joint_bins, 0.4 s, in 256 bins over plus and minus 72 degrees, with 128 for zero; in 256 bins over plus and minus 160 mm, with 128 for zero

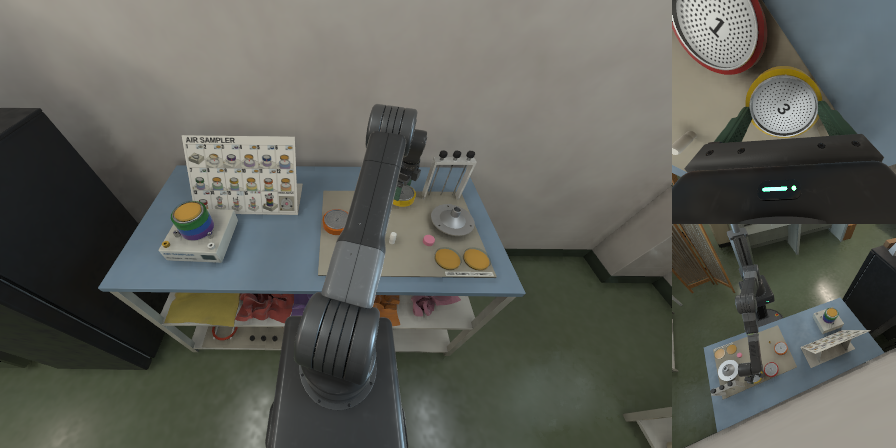R joints 16 78 38 0 65 -72, 733 -255 829, 0 0 -100, 83 -56 0, 96. Torso joints 533. Base. Head 1 49. Camera -88 -1 1571, 65 1 -76, 2 -100 0

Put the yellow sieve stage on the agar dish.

118 112 151 128 121 138 204 128 128 128 128 128 128
